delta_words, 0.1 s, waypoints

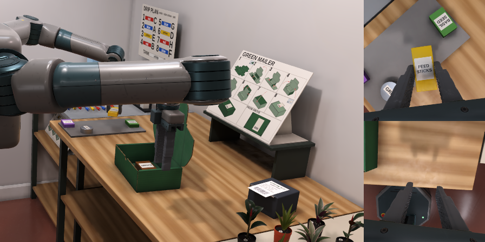R 3 547 1354, 0 100 0, 42 0 -91, 46. L -220 615 2056, 2 94 33, 100 0 -7, 39. Base. Camera 721, 3 29 96, 99 -11 0

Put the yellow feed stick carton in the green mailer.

R right 0 tipaway 0 L right 12 up 5 near 43 tipnear 1 cw 8 close 6 B500500500
